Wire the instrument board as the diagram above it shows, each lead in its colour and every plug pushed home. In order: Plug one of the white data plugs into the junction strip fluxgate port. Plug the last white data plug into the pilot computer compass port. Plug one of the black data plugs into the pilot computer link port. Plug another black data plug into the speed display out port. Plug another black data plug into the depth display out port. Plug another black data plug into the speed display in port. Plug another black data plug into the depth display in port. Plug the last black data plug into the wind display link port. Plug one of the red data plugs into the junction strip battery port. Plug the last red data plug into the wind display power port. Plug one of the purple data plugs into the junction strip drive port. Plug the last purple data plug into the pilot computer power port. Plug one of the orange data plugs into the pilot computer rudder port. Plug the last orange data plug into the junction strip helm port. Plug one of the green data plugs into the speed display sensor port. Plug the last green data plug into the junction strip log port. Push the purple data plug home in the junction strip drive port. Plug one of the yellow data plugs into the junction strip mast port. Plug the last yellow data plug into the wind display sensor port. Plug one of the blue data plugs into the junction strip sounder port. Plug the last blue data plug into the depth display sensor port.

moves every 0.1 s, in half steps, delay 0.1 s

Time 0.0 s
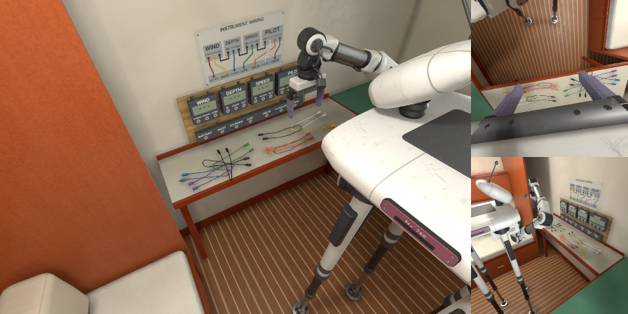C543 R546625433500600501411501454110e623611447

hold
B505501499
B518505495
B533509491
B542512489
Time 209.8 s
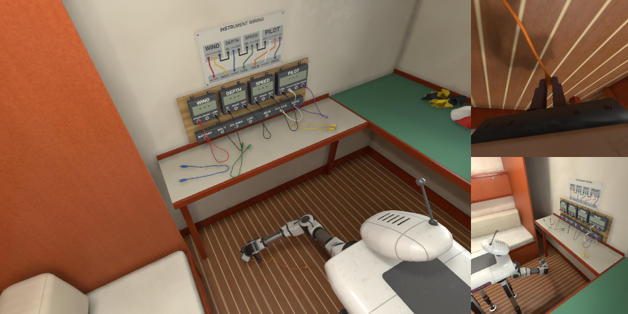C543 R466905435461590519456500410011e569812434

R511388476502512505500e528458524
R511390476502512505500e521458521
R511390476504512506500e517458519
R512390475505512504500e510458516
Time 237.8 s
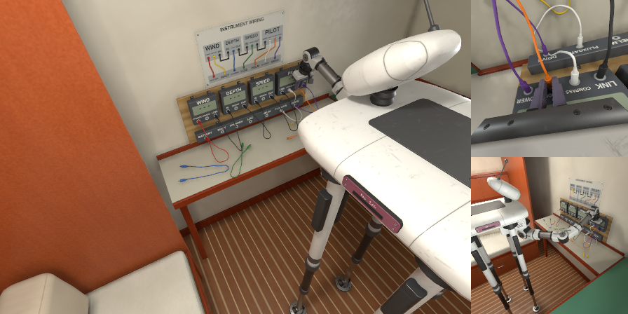C543 R568680576483592535410500457011e613662481

R496502514
R498500510
R500498504
R502498501506500501513
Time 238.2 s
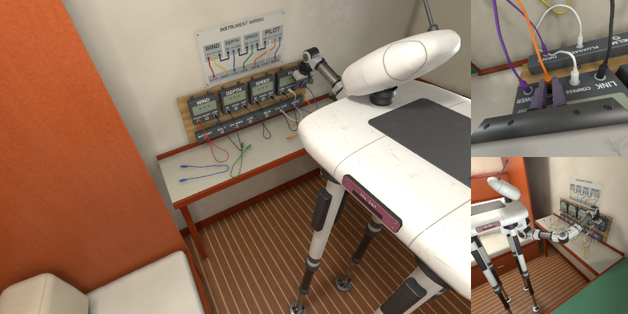C543 R568680576483592535410500457011e614662481

hold
hold
hold
hold
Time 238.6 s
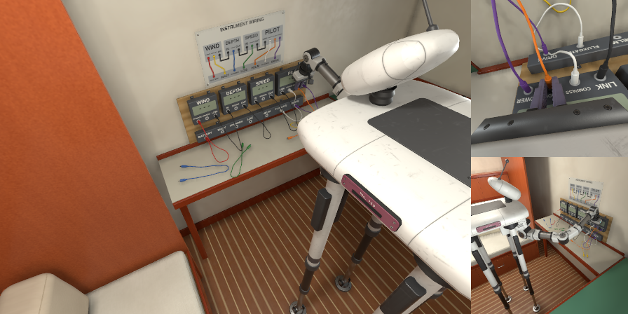C543 R568680576483591537410501457017e615663481

hold
R502496496
R506478487
R511460472500494500500e521478488
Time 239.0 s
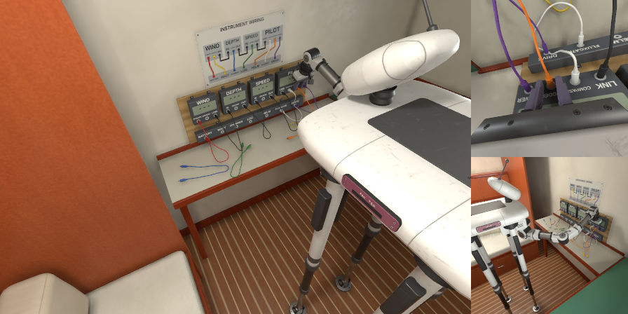C543 R569679576483591537410501457024e616663480

R516460441503478504500
R520474415505460504500
R524492397506446507500
R521504390507438508500e571552443
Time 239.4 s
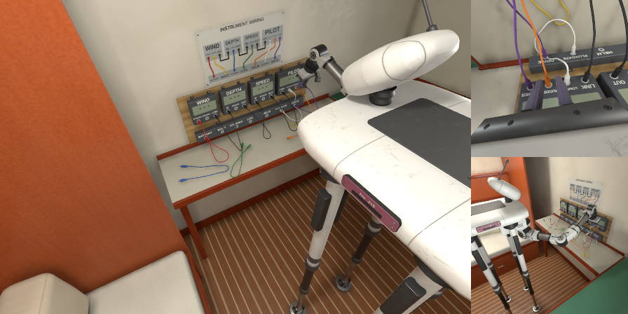C543 R572672565476590536417501444024e625663474

R514524390506434510500
R503546395504430511500
R488574413502430510500
R477590427502432510500e506584469
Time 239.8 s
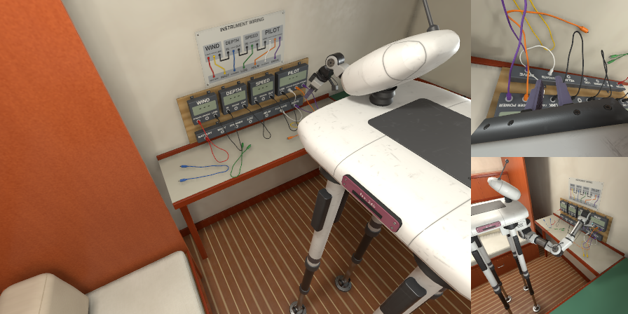C543 R575677542457587525451501413024e637677462

R472598434501434512500e495584473
R473598434499434511500e491572478
R477592427499432513500e503544475
R477582427497434512500e513512477
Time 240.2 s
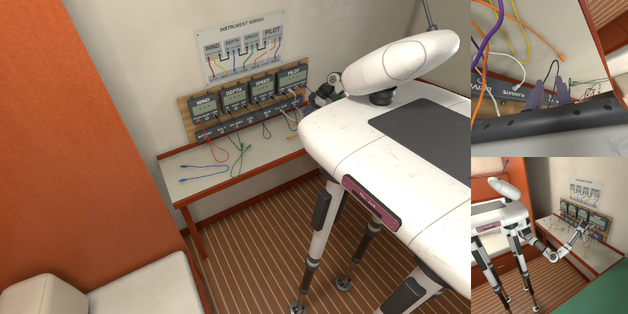C543 R570696527444583502498501400024e637694457

R467562471498450508500e493494510
R455544521498470504500e467492542
R451542528e465504537
R460540510500498500500
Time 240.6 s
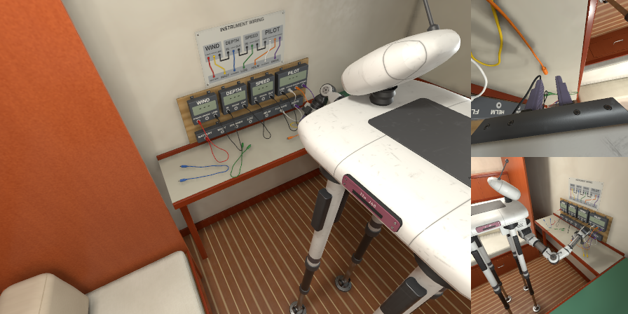C543 R564709520442579480533501406024e635695458

R478524499
hold
R500502500
hold
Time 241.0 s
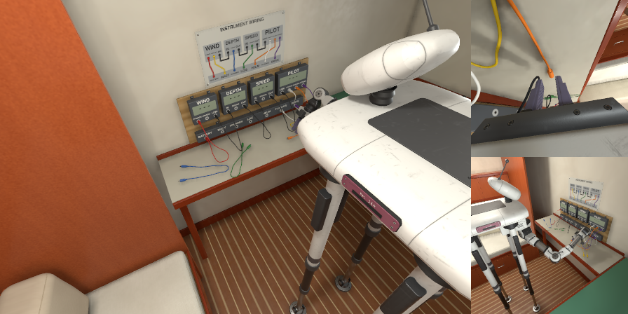C543 R557716522442579478535500406024e632698460

R498502499
R491512496
R481526489
R477530487
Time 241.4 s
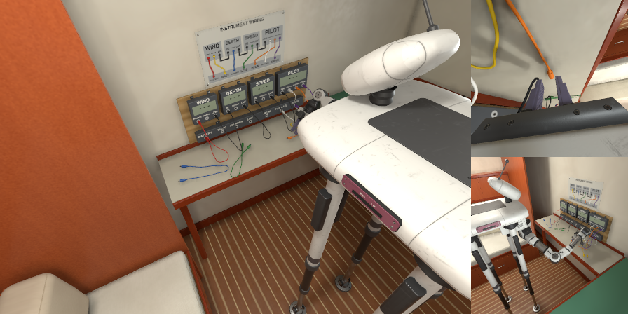C543 R556718522442579479535500406024e632699459

R478528490
R484524492
R487522494
R494516495
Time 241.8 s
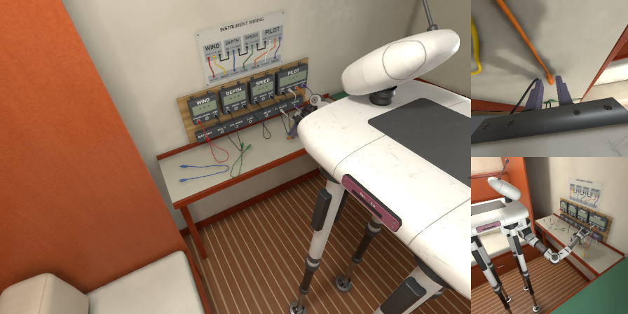C543 R552723520442579479535501406025e631703458

R498510495498500499475
R500508496
hold
hold
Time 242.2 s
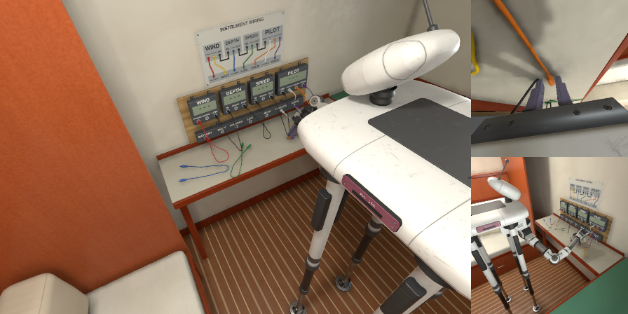C543 R551723520441578480534502406016e631704458

hold
hold
hold
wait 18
R503490488e507486503
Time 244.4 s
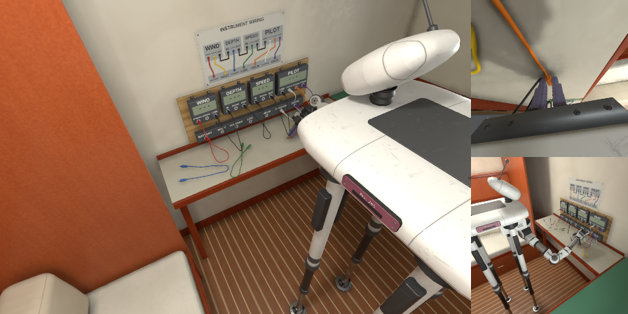C543 R551723520441578481534503406011e631704458

R508470479
R519466454496500498500
R529470434498506499500
R522472444498528499500e541516437
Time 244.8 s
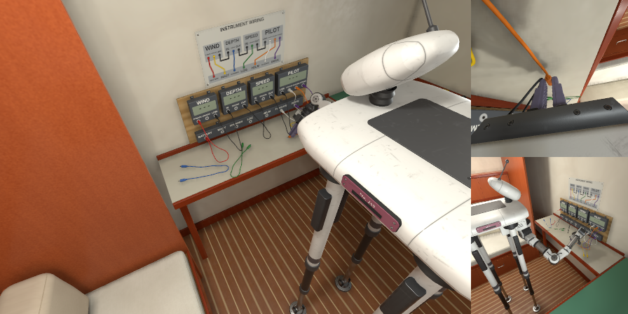C543 R553718516442579480534501406011e634702456

R506478463495550497500e534516441
R495482478492562498500e527512451
R491482487492568498500
R484486492492568498500
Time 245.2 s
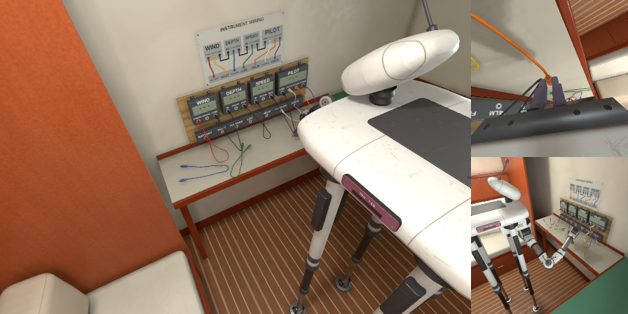C543 R555712510438578498508504400011e641705444

R479490497494570499500
R476496500496570498500
R473498501498570499500
R473502501497570501500
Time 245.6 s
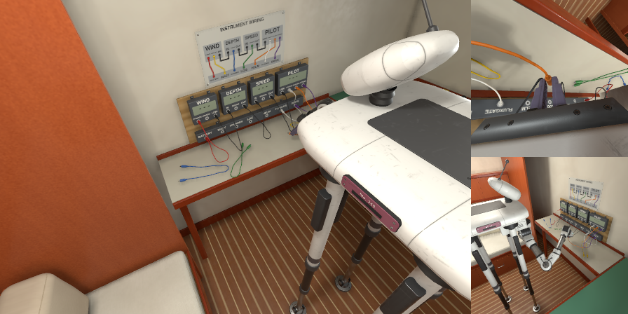C543 R551708509446579530453501412011e642706440

R474504503497570501500e480492537
R471506519498564499500
R465506541498554499500
R459504569498534499500
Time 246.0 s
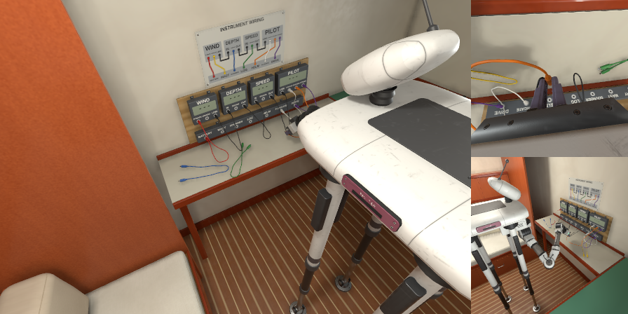C543 R546709512466578552417501444011e638705448

R455502587500514500500e450476569
R453500595e454474560
R454500593e452476555
R456502588e453480549
